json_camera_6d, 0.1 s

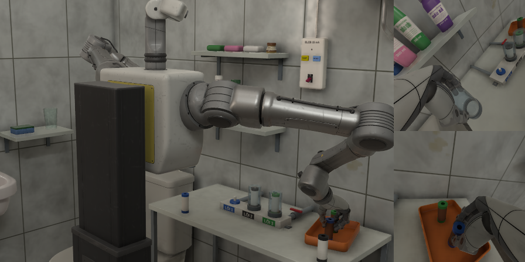R 447 312 1639, -6 84 55, 98 -6 19, 20, tips 16 32 133, 26 68 135, 7 69 135, -11 64 132. L -31 74 2015, -1 98 19, -91 7 -41, 44, tips 14 -21 134, 25 -80 135, 7 -80 136, -11 -74 132. Base. Camera 1458, 1 -98 -19
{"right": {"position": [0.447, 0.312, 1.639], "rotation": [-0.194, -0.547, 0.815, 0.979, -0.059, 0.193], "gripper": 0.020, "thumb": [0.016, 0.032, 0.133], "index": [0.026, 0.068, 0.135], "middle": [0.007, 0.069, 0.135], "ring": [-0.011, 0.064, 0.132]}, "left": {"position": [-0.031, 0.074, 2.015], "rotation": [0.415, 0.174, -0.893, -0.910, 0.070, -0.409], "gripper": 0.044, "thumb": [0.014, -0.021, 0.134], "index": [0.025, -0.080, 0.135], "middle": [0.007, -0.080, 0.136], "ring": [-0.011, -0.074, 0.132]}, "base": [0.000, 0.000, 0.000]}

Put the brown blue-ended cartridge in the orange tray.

{"right": {"position": [0.447, 0.313, 1.639], "rotation": [-0.193, -0.545, 0.816, 0.980, -0.057, 0.193], "gripper": 0.005, "thumb": [0.018, 0.053, 0.126], "index": [0.023, 0.054, 0.130], "middle": [0.007, 0.062, 0.132], "ring": [-0.011, 0.064, 0.132]}, "left": {"position": [-0.031, 0.074, 2.014], "rotation": [0.415, 0.174, -0.893, -0.910, 0.070, -0.409], "gripper": 0.029, "thumb": [0.013, -0.040, 0.130], "index": [0.024, -0.069, 0.133], "middle": [0.006, -0.072, 0.134], "ring": [-0.011, -0.075, 0.132]}, "base": [0.000, 0.000, 0.000]}
